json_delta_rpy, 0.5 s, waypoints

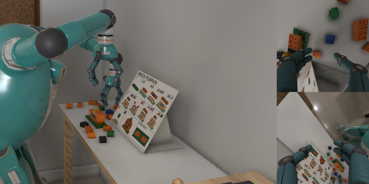R 337 -307 326, 1 1 -100, -92 39 -1, 56, tips 0 -37 146, 12 36 147, -12 36 147. L 439 244 77, -8 -4 -100, 87 48 -10, 56, tips 0 37 145, 12 -36 147, -12 -36 147. Base. Camera 162 -1742 681, 20 94 -26, 98 -20 4

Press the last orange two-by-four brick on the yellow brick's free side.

{"right": {"position": {"x": 0.2, "y": -0.1, "z": -0.6}, "rotation": {"roll": 0.0, "pitch": 0.1, "yaw": 0.0}, "thumb": {"thumb_x": 0.0, "thumb_y": -0.3, "thumb_z": 0.1}, "index": {"index_x": 0.0, "index_y": 0.1, "index_z": -0.1}, "middle": {"middle_x": 0.0, "middle_y": 0.3, "middle_z": 0.5}}, "left": {"position": {"x": 63.6, "y": 113.8, "z": -26.7}, "rotation": {"roll": 2.7, "pitch": -4.9, "yaw": 13.8}, "grip": 0.45, "thumb": {"thumb_x": 0.0, "thumb_y": 0.1, "thumb_z": 0.0}, "index": {"index_x": 0.0, "index_y": 0.4, "index_z": 0.2}, "middle": {"middle_x": 0.0, "middle_y": 0.0, "middle_z": 0.5}}, "base": {"forward": 0.1, "left": -0.1, "turn_left": 0.0}}
